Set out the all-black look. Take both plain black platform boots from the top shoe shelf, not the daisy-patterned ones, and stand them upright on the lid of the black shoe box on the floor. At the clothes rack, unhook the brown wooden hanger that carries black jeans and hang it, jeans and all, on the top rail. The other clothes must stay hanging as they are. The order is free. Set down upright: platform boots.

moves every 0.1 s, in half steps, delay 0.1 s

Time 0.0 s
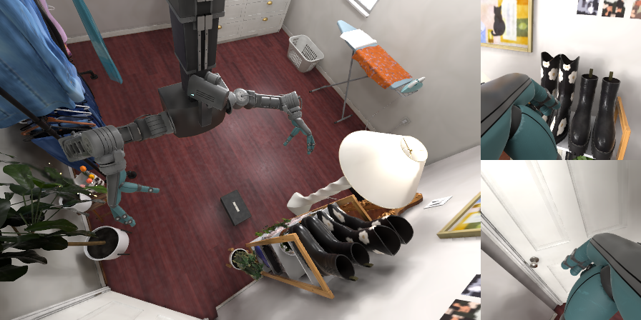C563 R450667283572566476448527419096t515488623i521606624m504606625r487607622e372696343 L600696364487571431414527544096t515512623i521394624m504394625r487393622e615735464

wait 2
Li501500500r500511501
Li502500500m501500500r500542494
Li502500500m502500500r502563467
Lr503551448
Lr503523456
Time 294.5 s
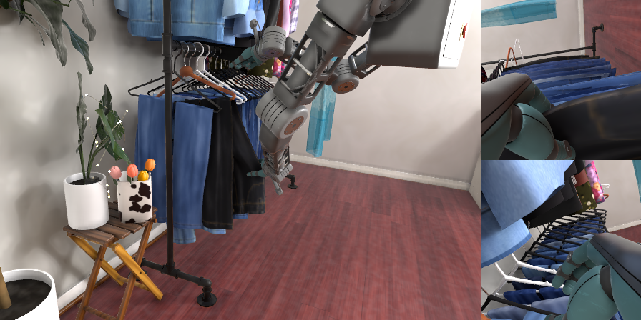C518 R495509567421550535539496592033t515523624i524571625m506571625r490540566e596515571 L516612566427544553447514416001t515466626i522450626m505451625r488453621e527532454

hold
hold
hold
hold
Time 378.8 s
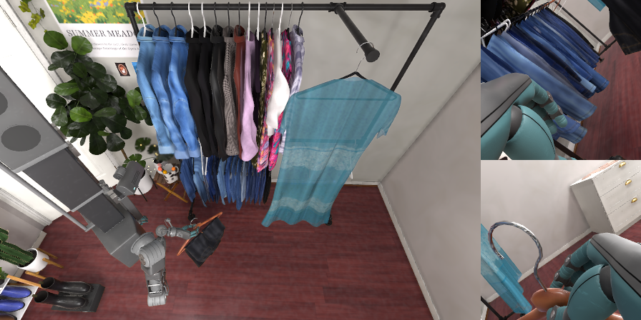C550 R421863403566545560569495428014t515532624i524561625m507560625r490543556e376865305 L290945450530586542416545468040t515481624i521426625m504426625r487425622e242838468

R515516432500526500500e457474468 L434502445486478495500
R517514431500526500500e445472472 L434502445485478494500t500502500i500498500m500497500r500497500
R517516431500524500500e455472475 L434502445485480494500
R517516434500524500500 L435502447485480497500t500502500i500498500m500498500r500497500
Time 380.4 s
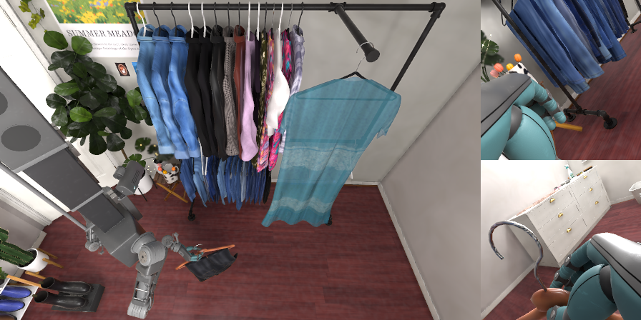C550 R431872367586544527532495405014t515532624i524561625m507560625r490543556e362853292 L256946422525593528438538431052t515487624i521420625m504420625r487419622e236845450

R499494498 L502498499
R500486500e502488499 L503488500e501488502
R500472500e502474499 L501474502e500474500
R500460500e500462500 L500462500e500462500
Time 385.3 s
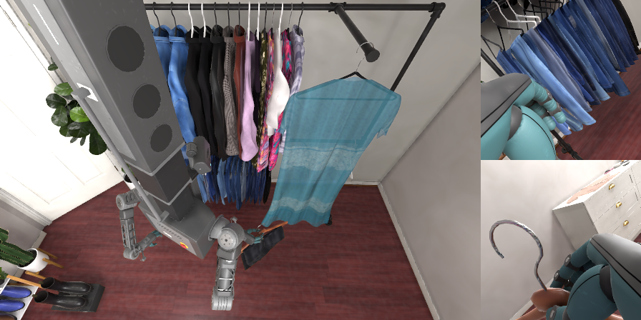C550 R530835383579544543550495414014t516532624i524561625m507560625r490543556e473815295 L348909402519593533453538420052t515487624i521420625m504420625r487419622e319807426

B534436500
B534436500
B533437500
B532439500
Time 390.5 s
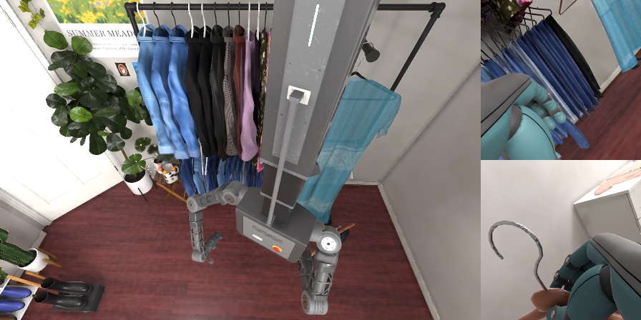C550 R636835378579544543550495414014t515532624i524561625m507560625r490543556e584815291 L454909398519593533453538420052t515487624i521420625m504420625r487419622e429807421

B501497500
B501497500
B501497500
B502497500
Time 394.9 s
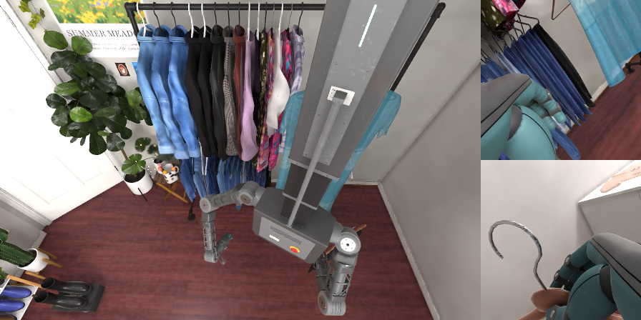C550 R658835378578545543550495414014t515532624i524561625m507560625r490543556e605815290 L476908397519593533453538420052t515487624i521420625m504420625r487419622e450807420

B508485501
B505492505
B507487513
B513475523
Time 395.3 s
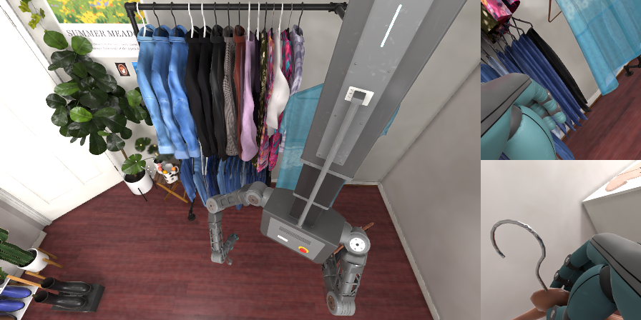C550 R666835378578545544551495414014t515532624i524561625m507560625r490543556e614815290 L484908396518593533454538420052t515487624i521420625m504420625r487419622e459807419

B519462532
B522452540
R503496500500500500500m499489496 B524445545
B525441548
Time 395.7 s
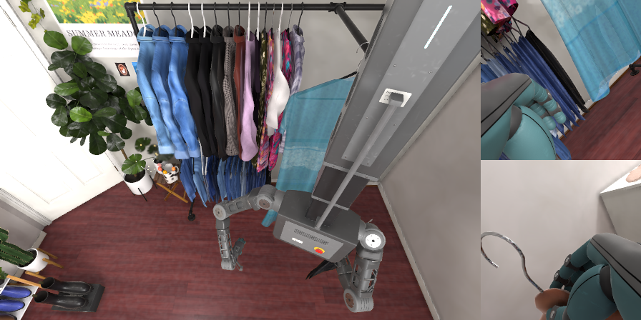C550 R683835387573545551559495420014t515531624i524561625m506559624r490543556e636815293 L501909386515593535462538415052t515487624i521420625m504420625r487419622e471807408

B523440549
B520441548
B516445544
B512452538
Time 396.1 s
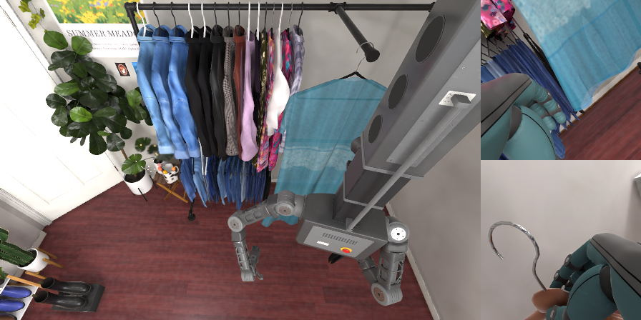C550 R707835400565545561570495429014t515532624i524561625m506560625r490543556e673815301 L526909373510593537475538411052t515487624i521420625m504420625r487419622e493807391

B508462530
B505474521
Rm499487493 B502487511
hold
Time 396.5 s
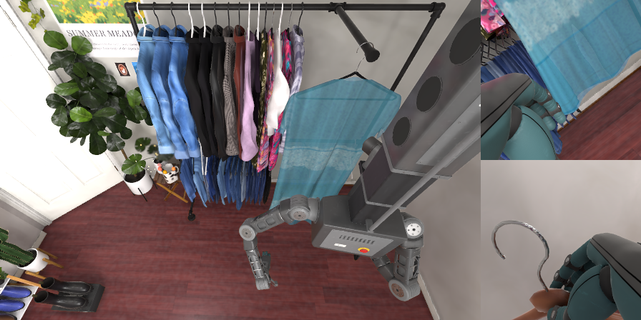C550 R719835406560544566576495435014t514532624i524561625m506561626r490543556e696815306 L541909365507593537482538409052t515487624i521420625m504420625r487419622e508807379

hold
hold
hold
Rm501489495
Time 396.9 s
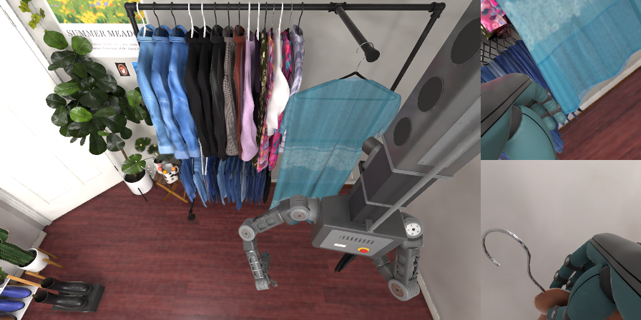C550 R718835406560545566576495435014t514532624i524561625m505559625r490543556e697815306 L540909365507593537482538409052t515487624i521420625m504420625r487419622e509807378

hold
hold
hold
hold
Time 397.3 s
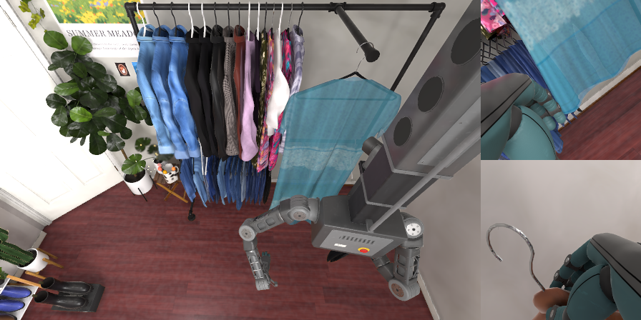C550 R718835406560545566576495435014t516531624i524561625m506559625r490543556e697815306 L540909365507593537482538409052t515487624i521420625m504420625r487419622e509807378

R500494500 L500496500
R499488498e499490498 L500490500e500490500
R499480498e499480498 L500482500e502482499
R499472498e500470500 L502476499e502474499
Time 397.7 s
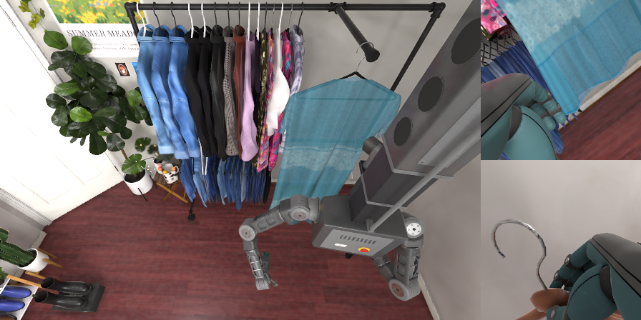C550 R718833406560545566576495435014t515532624i524561625m506560625r490543556e697815306 L540907365507593537482538409052t515487624i521420625m504420625r487419622e508807378

R500466500e500466500 L503470500e502468499
R500458500e500460500 L501462502e500462500
R500452500e499458498 L501454502e498456501
R500444500e499456498 L500448500e495452504
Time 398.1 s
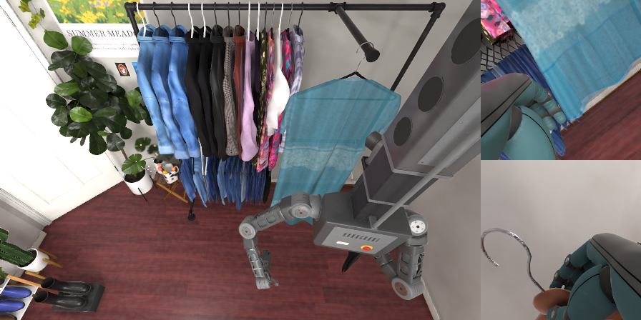C550 R718826406560545566576495435014t514532624i524561625m506560625r490543556e697808306 L540900364507593537482538409052t515487624i521420625m504420625r487419622e509800378

R500444500500500500500e499456498 L500448500e494452502
R500452500e500458500 L501456502e498456501
R502458499e500458500 L501460502e502460499
R503458500e502458499 L501460502e502460499
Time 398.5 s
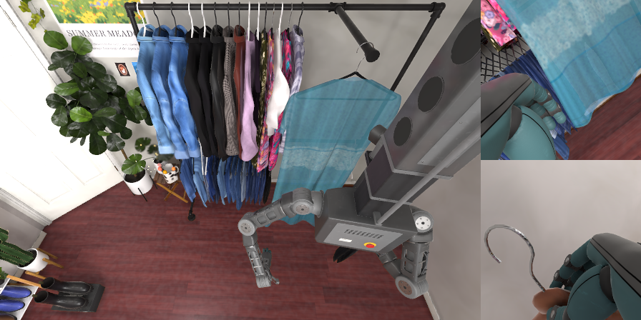C550 R718815406560545566576495435014t515532624i524561625m506560625r490543556e697799306 L540889365507593537482538409052t515487624i521420625m504420625r487419622e508790379

R500456500e500458500 L500458500e500458500
R500454500e500458500 L500458500e500458500
R500456500e500458500 L500460500e502460499
R500454500e500458500 L502458499e500458500
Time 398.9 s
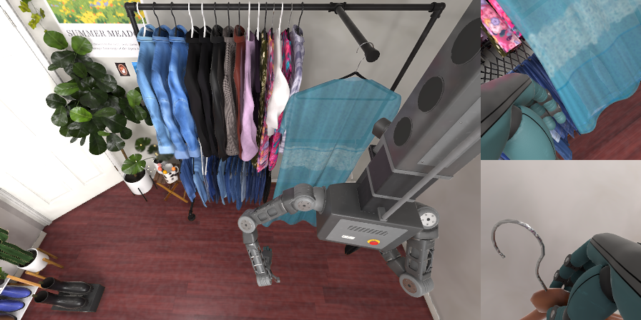C550 R718806406560545566576495435014t515532624i524561625m506560625r490543556e697790306 L540880365507593537482538409052t515487624i521420625m504420625r487419622e508781379

R499456498e500458500 L503458500e500458500
R499458498e500458500 L500460500e502460499
R500456500e500458500 L500458500e500458500
R501454502e500458500 L501458502e500458500
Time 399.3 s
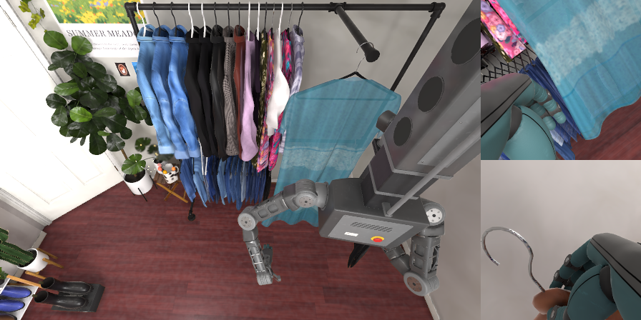C550 R718798406560545566576495435014t514532624i524561625m506560625r490543556e697781306 L540871364507593537482538409052t515487624i521420625m504420625r487419622e508772379

R501454502e500456500 L501460502e500458500
R500454500e500456500 L501458502e500458500
R502454499e500456500 L502458499e500458500
R502454499e500456500 L500456500e500456500
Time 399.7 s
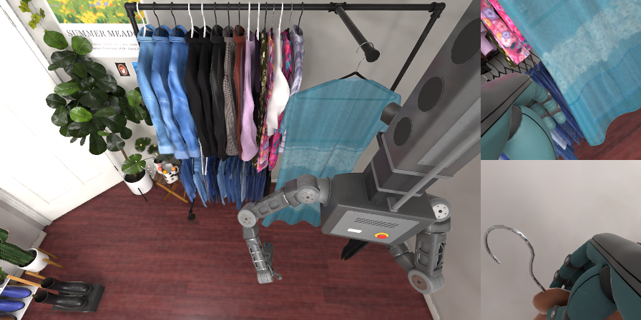C550 R718788406560545566576495435014t515532624i524561625m506560625r490543556e697772306 L540862365507593537482538409052t515487624i521420625m504420625r487419622e508763379

R500456500e500456500 L500458500e500458500
R500454500e500456500 L501456502e500456500
R500452500e500456500 L501456502e500456500
R500452500e500456500 L500456500e500456500
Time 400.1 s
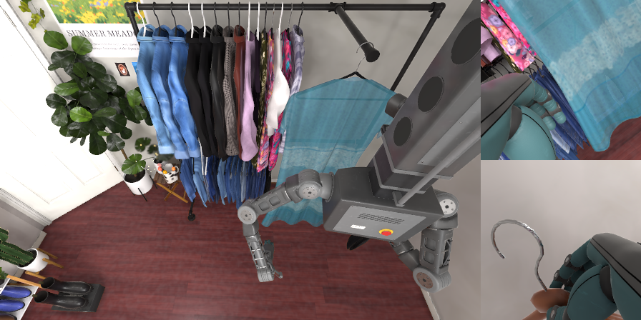C550 R718780406560545566576495435014t515532624i524561625m506560625r490543556e697762306 L540854365507593537482538409052t515487624i521420625m504420625r487419622e508754379

R499454498t507530487m499488494e499456498 L500458500e500458500
R499456498e499456498 L502458499e500458500
R500456500e500456500 L503458500e502458499
R500454500e500456500 L500458500e502456499
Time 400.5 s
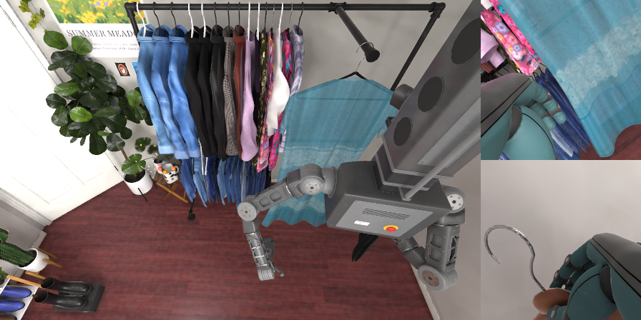C550 R718770406560545566576495435014t515532624i524561625m506560625r490543556e697753306 L540844364507593537482538409052t515487624i521420625m504420625r487419622e508744379

R502454499e502456499 L500458500e500456500
R500454500e502458499 L500458500e500458500
R500454500e500458500 L501458502e500458500
R500454500e500458500 L501458502e500458500
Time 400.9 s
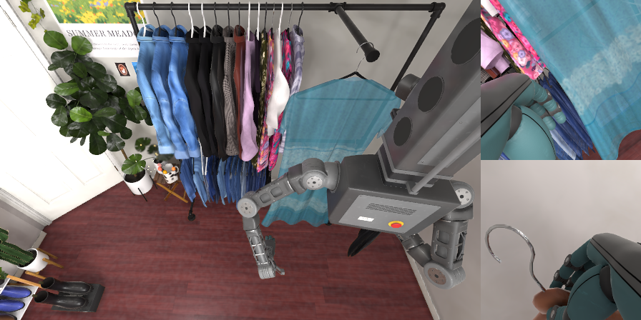C550 R718761406560545566576495435014t515532624i524561625m505560625r490543556e697744306 L540835364507593537482538409052t515487624i521420625m504420625r487419622e508735378

R500456500e500458500 L501458502e500458500
R500460500e500458500 L500462500e503460498
R500468500e500456500 L500470500e508466497
R502476499e500468500 L502478499e506474498
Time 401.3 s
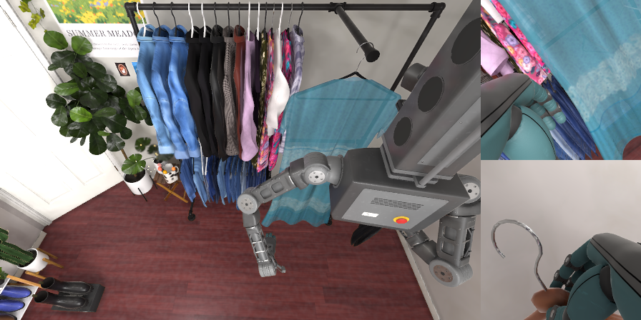C550 R718752406560545566576495435014t515532624i524561625m505560625r490543556e697735306 L540826365507593537482538409052t515487624i521420625m504420625r487419622e508726378

R502482499e500482500 L503486500e502484499
hold
hold
hold
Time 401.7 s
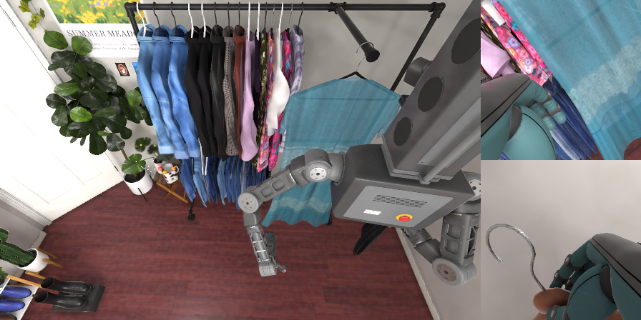C550 R718750406560545566576495435014t515532624i524561625m505560625r490543556e697730306 L540824364507593537482538409052t515487624i521420625m504420625r487419622e509723378

hold
hold
hold
R507494512500494500500
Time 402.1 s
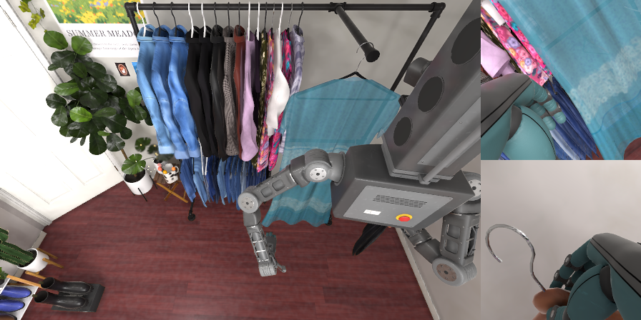C550 R718750406560545566576495435014t515532624i524561625m505560625r490543556e697730306 L540824364507593537482538409052t515487624i521420625m504420625r487419622e509723378

R514494527500490500500
R525492544502484499500
R530494558502478499500
R540492573500470497500e561508526
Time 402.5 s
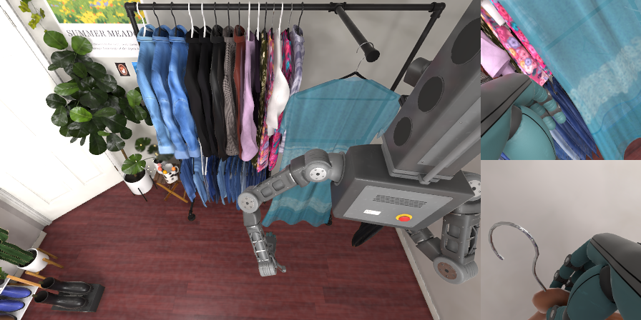C550 R721750413554545572581495442014t515532624i524561625m505560625r490543556e700732308 L540824365507593537482538409052t515487624i521420625m504420625r487419622e509723378

R547492585499464498500e573506532
R552490592499462498500e576502535
R550490590500462497500e576496535
R549486591502464499500i497484493m500489495e578492538
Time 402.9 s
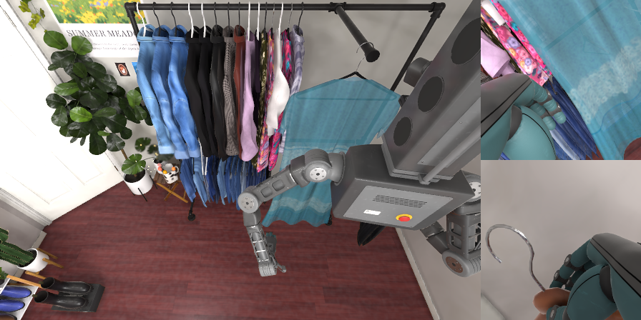C550 R729749429537545581592493462014t515532624i524561625m505560625r490543556e714733314 L540824364507593537482538409052t515487624i521420625m504420625r487419622e509723378

R550482593500464500500e577488544
R546470594500464497500e575484548
R540458590500466497500e574482552
R531442585502472499500e568482558
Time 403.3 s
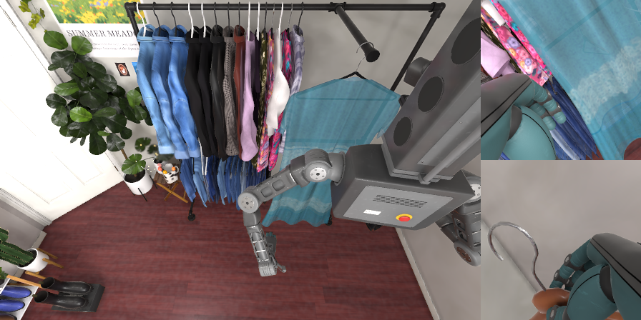C550 R739745452512544589599492490014t515532624i524561625m506560625r490543556e730731324 L540824364507593537482538409052t515487624i521420625m504420625r487419622e509722378

R523430581502476499500e564480562
R515420574500478500500e557480562
R512412567500482500500e551480565
R506406559502486499500e545478567
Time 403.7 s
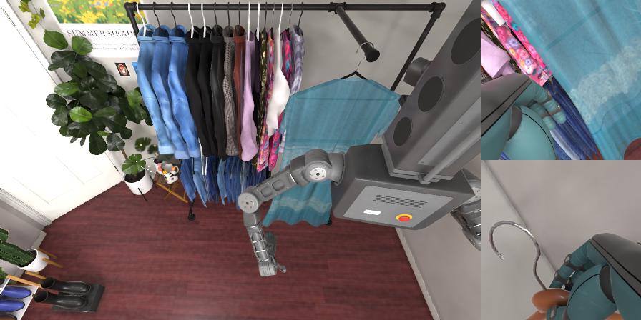C550 R743730469496543590599492508014t515532624i524561624m506560625r490543556e744727336 L540824364507593537482538409052t515487624i521420625m504420625r487419622e509723378

R499404554502490499500e539480569
R495402549500492500500e531482572
R492400545501494502500e525482574
R491396540503496500500e519482576
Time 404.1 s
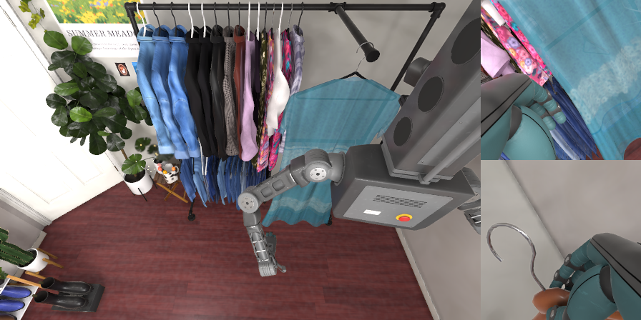C550 R742710480490543590598492515014t515532624i524561624m506560625r490543556e752724351 L540824364507593537482538409052t515487624i521420625m504420625r487419622e509723378

R488396537e514482583
R486394534503498500500e508482585
R482392532e502480590
R482392529e497474594
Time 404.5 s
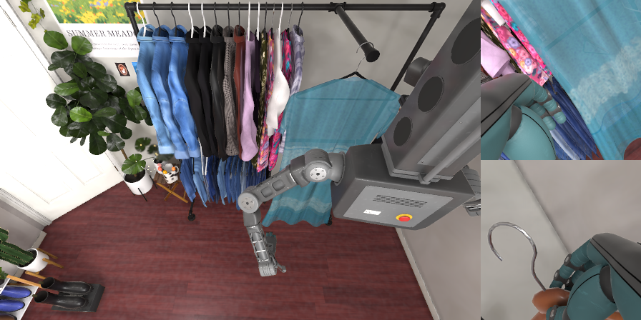C550 R739689488488542590598492517014t516532624i524561624m506560625r490543556e755720369 L540824364507593537482538409052t515487624i521420625m504420625r487419622e509723378

R482394529503500500500e493468595
R482394529e490464594
R482392529e487456594
R482390529503500500500e482450590
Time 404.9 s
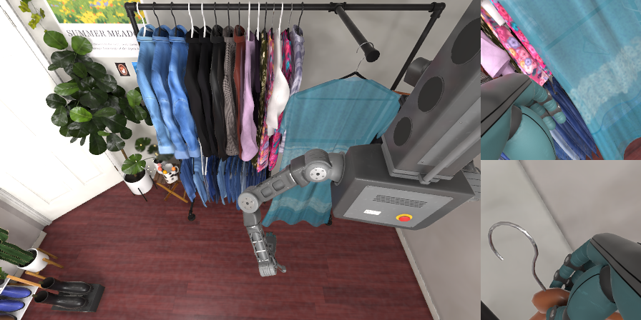C550 R735668494487541590598492517014t515532624i524561624m506560625r490543556e754714389 L540824364507593537482538409052t515487624i521420625m504420625r487419622e509723378

R481392528e478444586
R479392529503500500500e477438581
R479392529e476430577
R482392529503500500500
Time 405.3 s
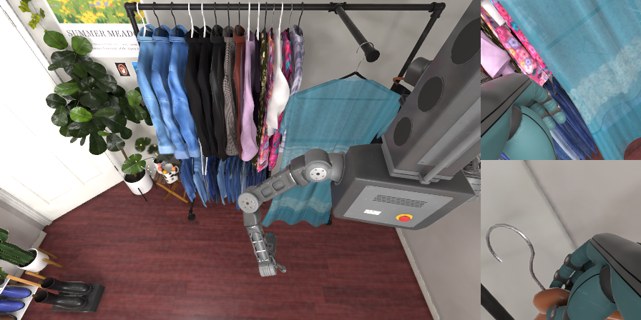C550 R731646501487541591598492517014t515532624i524561624m506560625r490543556e749702407 L540824364507593537482538409052t515487624i521420625m504420625r487419622e509722378

R481394530
R477396533503500500500
R474400535
R473412534503500500500e464426541
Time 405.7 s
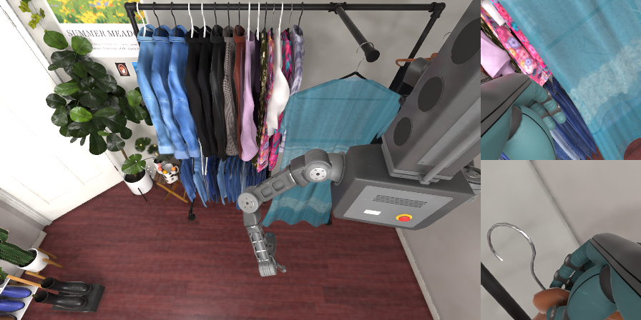C550 R726624508487540591598492518014t516532624i524561624m506560625r490543556e742686422 L540824364507593537482538409052t515487624i521420625m504420625r487419622e509723378

R473424534e466434532
R472438535t505530487m500489496e465440527
R467446539
R468454537
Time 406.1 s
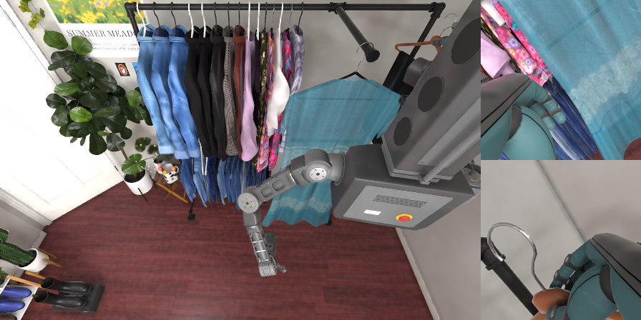C550 R720610515487540591598492517014t515532624i524561624m506560625r490543556e734672429 L540824364507593537482538409052t515487624i521420625m504420625r487419622e509723378

R470462536
R473470534
R475472530
R480476523
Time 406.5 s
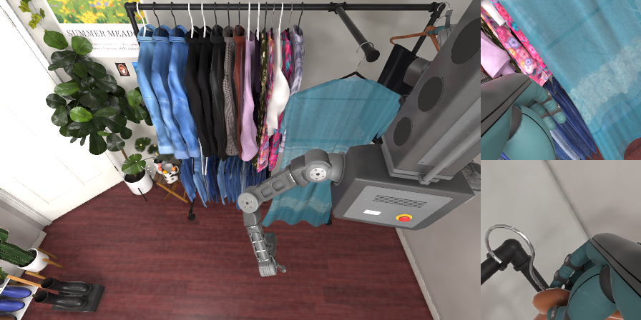C550 R714604522487540591598492518014t515532624i524561624m506560625r490543556e726663433 L540824364507593537482538409052t515487624i521420625m504420625r487419622e509723378

R484480518
R490486513
R492488509
hold
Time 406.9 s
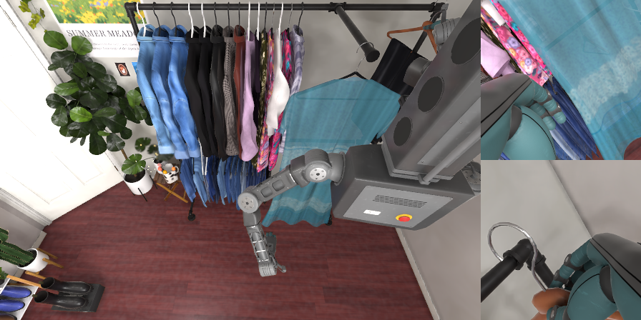C550 R711600527487540591598492518014t515532624i524561624m506560626r490543556e721658435 L540824364507593537482538409052t515487624i521420625m504420625r487419622e509723378

R498494501
hold
hold
hold
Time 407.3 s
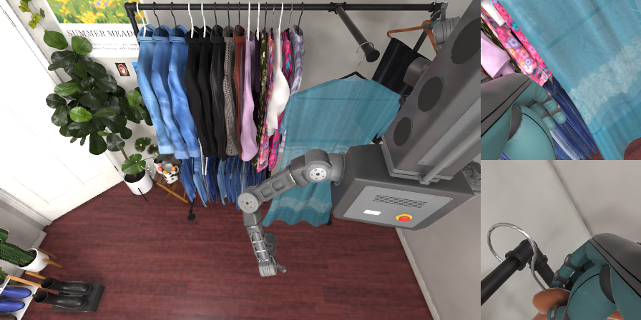C550 R710599527487539591598492518014t515532624i524561624m506560626r490543556e720657435 L540824364507593537482538409052t515487624i521420625m504420625r487419622e509723378

hold
hold
hold
hold
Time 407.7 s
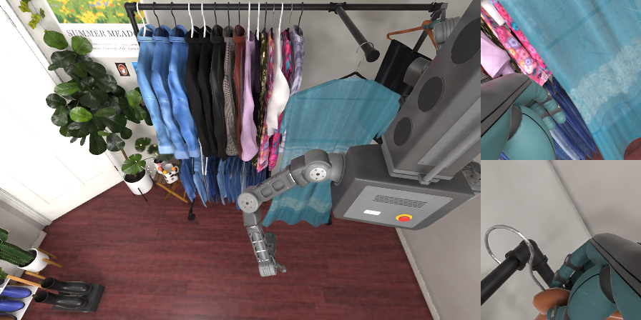C550 R710599527487539591598492518014t515532624i524561624m506560626r490543556e720657435 L540824364507593537482538409052t515487624i521420625m504420625r487419622e509723378

hold
hold
hold
Rt507530487m500488494
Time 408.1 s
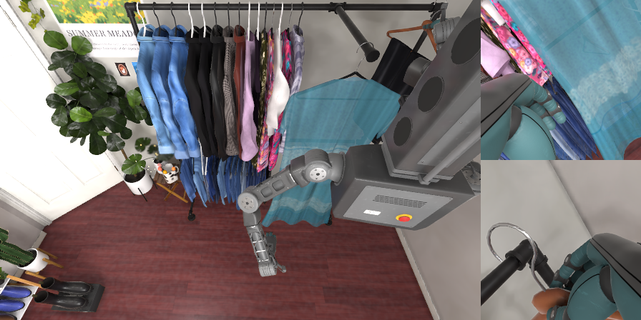C550 R710599527487539591598492518014t515532624i524561624m506560626r490543556e720657435 L540824364507593537482538409052t515487624i521420625m504420625r487419622e509723378

hold
hold
hold
hold
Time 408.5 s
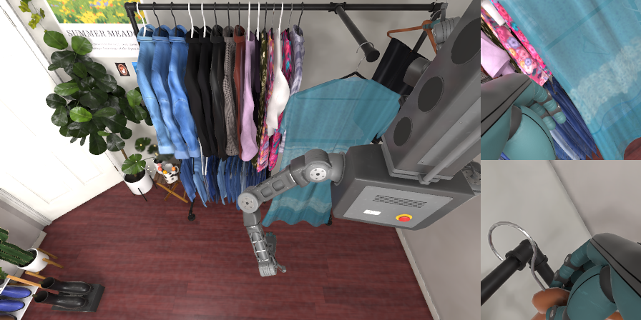C550 R710599527487539591598492518014t516531624i524561624m507560625r490543556e720657435 L540824364507593537482538409052t515487624i521420625m504420625r487419622e509723378

hold
hold
hold
hold
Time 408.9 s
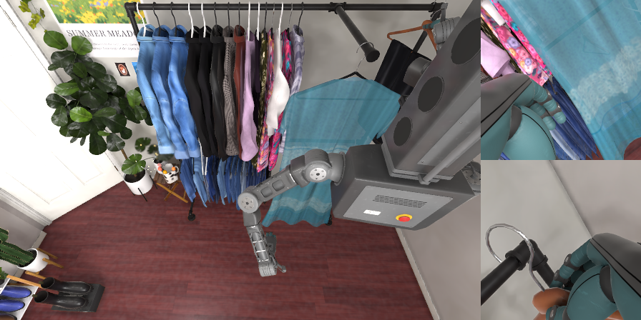C550 R710599527487539591598492518014t516531624i524561624m507559625r490543556e721657435 L540824364507593537482538409052t515487624i521420625m504420625r487419622e509723378

hold
hold
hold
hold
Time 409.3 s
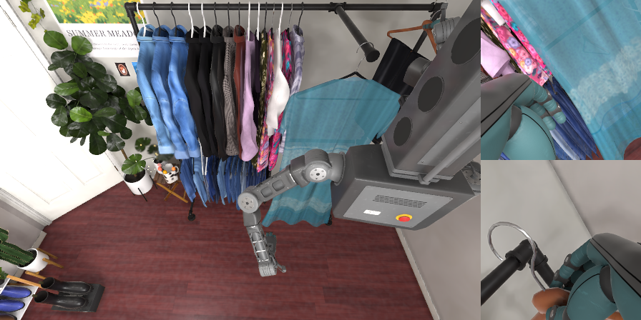C550 R710599527487539591598492518014t516531624i524561624m507559625r490543556e721657435 L540824364507593537482538409052t515487624i521420625m504420625r487419622e509723378

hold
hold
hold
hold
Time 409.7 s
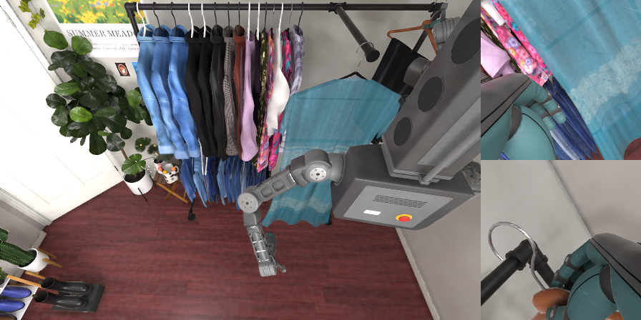C550 R710599527487539591598492518014t516531624i524561624m507559625r490543556e721658435 L540824364507593537482538409052t515487624i521420625m504420625r487419622e509723378

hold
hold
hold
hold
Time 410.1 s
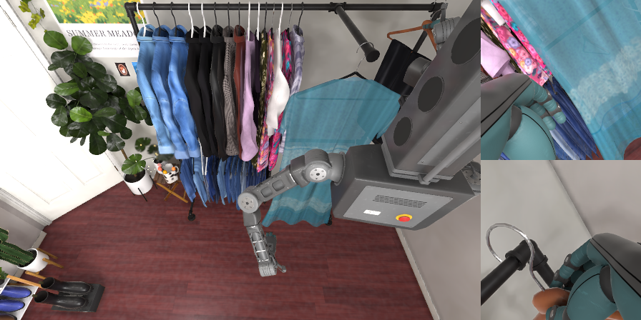C550 R710599527487539591598492518014t516531624i524561624m507559625r490543556e721658435 L540824364507593537482538409052t515487624i521420625m504420625r487419622e509723378

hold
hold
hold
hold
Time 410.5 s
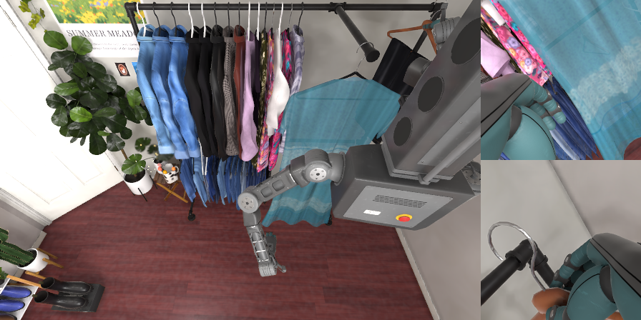C550 R710599527487539591598492518014t516531624i524561624m507559625r490543556e721657435 L540824364507593537482538409052t515487624i521420625m504420625r487419622e509723378

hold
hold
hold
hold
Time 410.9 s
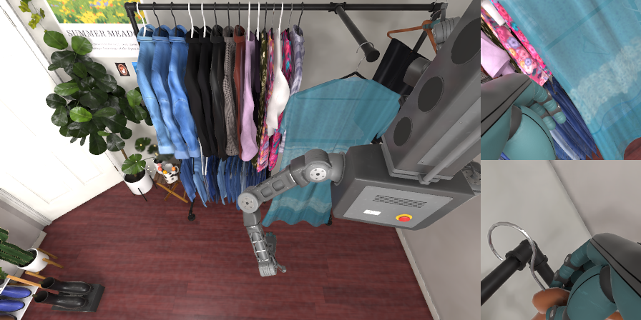C550 R710599527487539591598492518014t516531624i524561624m507559625r490543556e721658435 L540824364507593537482538409052t515487624i521420625m504420625r487419622e509723378

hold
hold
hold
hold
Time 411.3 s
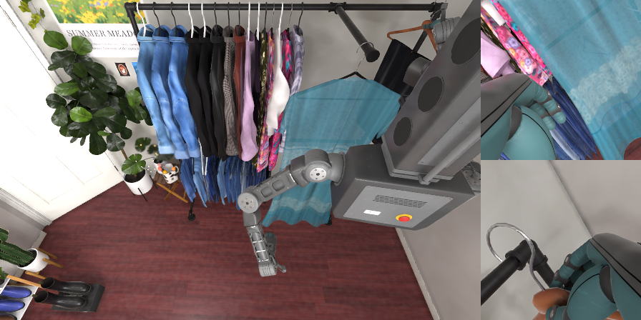C550 R710599527487539591598492518014t516531624i524561624m507559625r490543556e721657435 L540824364507593537482538409052t515487624i521420625m504420625r487419622e509723378

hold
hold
R499496506
R498498514
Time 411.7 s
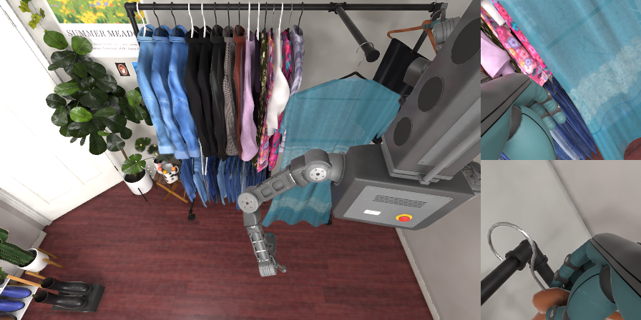C550 R710599528487539591598492518014t516531624i524561624m507559625r490543556e721657435 L540824364507593537482538409052t515487624i521420625m504420625r487419622e509723378

R499500524
R499502531
R498500540
R497500545503502500500
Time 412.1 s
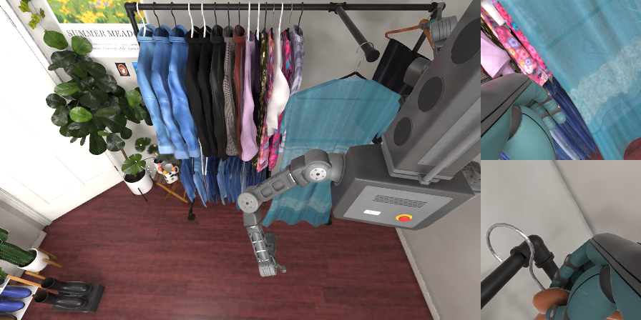C550 R710600532487540591598492518014t516531624i524561624m507559625r490543556e718656436 L540824364507593537482538409052t515487624i521420625m504420625r487419622e509723378

R497498545
R498498542502500499500
R495496539
R494500538
